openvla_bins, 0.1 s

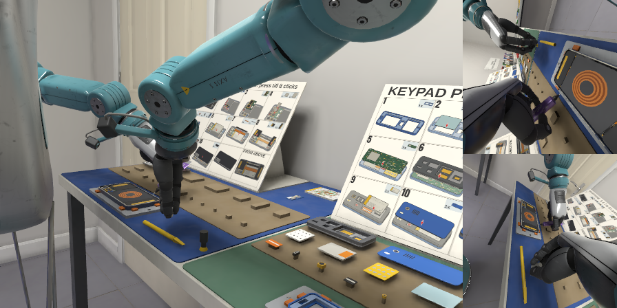R -103 89 609, -4 98 18, -6 -19 98, 1, tips 16 38 124, 25 54 125, 6 55 124. L -125 58 809, 39 75 54, -68 -16 72, 8, tips 17 -31 106, 19 -62 108, 6 -45 63. Base. Camera 252, 4 -98 -19

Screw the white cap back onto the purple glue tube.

128 128 128 128 128 128 0 128 128 128 128 128 128 128 128 128 127 127 129 128 128 128 0 128 128 128 128 128 128 128 128 128 128 128 128
